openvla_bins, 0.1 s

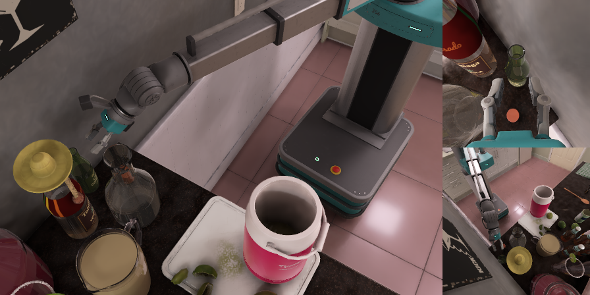R -309 -12 1008, -69 64 33, -44 -74 51, 33. Camera 980, -1 -58 -82

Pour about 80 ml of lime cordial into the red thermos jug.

128 131 132 127 127 129 120
